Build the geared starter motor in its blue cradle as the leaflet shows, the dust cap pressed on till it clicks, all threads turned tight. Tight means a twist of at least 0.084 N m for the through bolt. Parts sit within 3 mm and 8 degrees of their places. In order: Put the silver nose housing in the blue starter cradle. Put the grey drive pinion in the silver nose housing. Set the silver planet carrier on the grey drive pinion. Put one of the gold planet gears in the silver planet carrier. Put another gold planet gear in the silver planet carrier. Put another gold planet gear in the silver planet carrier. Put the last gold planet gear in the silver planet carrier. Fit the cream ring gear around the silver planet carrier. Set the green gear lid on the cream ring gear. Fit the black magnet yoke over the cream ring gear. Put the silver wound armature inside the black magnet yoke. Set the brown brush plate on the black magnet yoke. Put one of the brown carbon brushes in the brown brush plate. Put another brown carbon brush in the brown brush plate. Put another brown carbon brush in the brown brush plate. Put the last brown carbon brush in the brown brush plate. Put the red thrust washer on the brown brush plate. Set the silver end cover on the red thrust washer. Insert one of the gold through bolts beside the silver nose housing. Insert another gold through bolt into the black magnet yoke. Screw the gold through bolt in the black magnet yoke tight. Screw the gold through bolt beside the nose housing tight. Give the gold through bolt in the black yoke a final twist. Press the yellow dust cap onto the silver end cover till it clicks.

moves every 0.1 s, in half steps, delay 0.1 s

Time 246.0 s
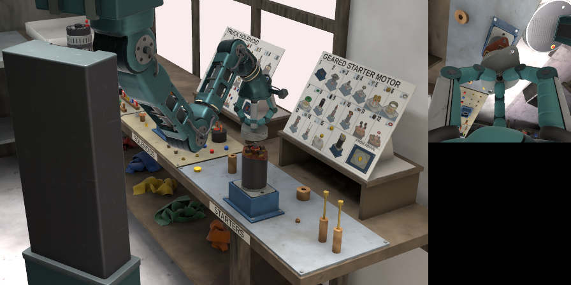C523 R529673670501600501408501460014t500485636i513508636m486508636e484656621

Ri486493489m514493489
Ri486493489m514493489
Ri486493489m514493489
Ri486493489m514493489
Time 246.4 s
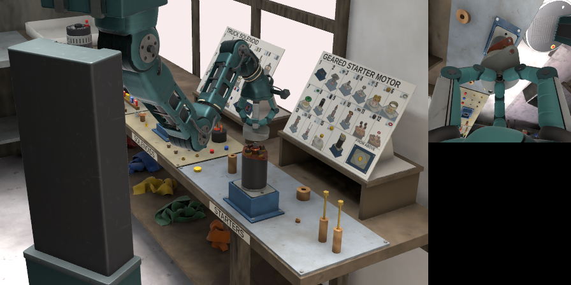C523 R530674672500600500408500460014t500485636i513508636m486508636e484656621

Ri486493489m514493489
Ri486493489m514493489
Ri486493489m514494489
Ri486493489m514494489
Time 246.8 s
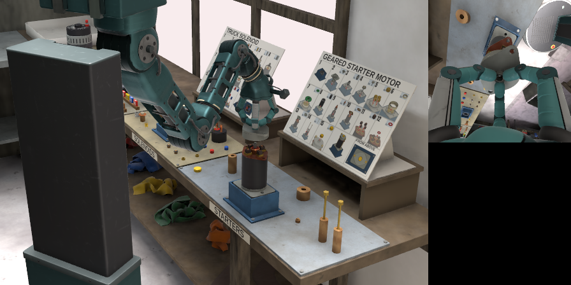C523 R530674672500600500408500460014t500485636i513508636m486508636e484656621

Ri486494489m514494489
Ri486494489m514494489
Ri486494489m514494489
Ri486494489m514494489
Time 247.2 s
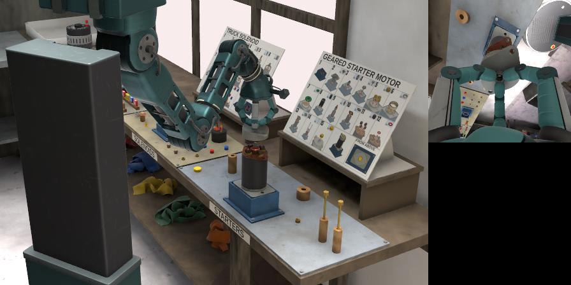C523 R530673672500600500408500460014t500485636i513508636m486508636e484656621

Ri486494489m514494489
Ri486494489m514494489
Ri486494489m514494489
Ri486494489m514494490
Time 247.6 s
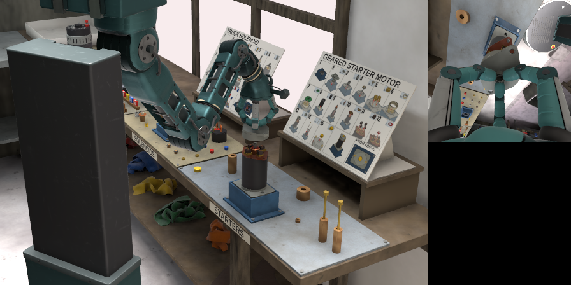C523 R530674672500600500408500460014t500485636i513508636m486508636e484656621

Ri486494489m514494490
R499498498i486494489m514494490
Ri486494489m514494490
Ri486494489m514494490
Ri486494489m514494490
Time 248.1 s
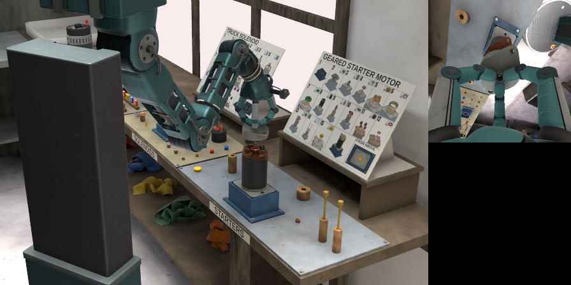C523 R530673672500600500408500460014t500485636i513508636m486508636e484656621

Ri486494489m514494490
R500504500i486494489m514494490
R498514501502500499500i486494489m514494490
R498526501i486494489m514494490
R500536500i486494489m514494490
R500538500i486494489m514494490
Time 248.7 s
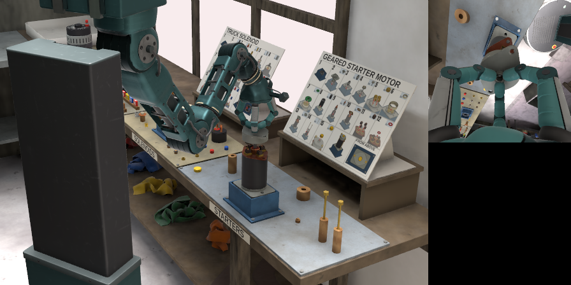C523 R530677672501600501408501460014t500485636i513508636m486508636e483657620

R500528500i486494489m514494490
R500520500i486494489m514494490
R499516498i486494489m514494490
R500514500i486494489m514494490
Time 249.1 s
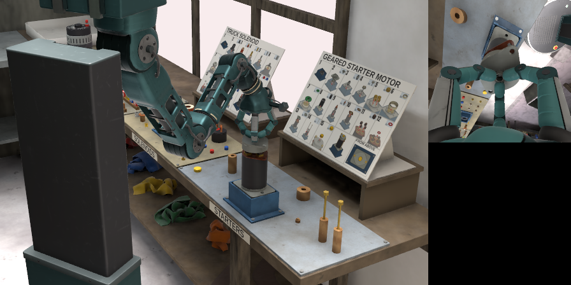C523 R530683672501600501408501460014t500485636i513508636m486508636e482659617

R500514500i486494489m514494490
R500512500i486494489m514494490
R500506500i486494489m514494490
Ri485494489m514494490
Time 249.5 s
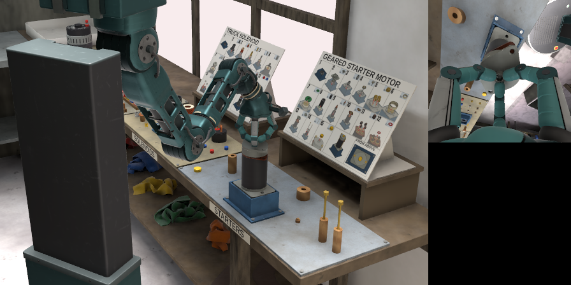C523 R530687672501600501408501460014t500485636i513508636m486508636e481660616

Ri485494489m514494490
Ri485494489m514494490
Ri485494489m515494490
Ri485494489m515494490
Ri485494489m515494490
Ri485494489m515494490
R499502498t500509494i487495490m513495491
Rt500504497i494498496m506498496
R500500500t500499500i500500501m500500501
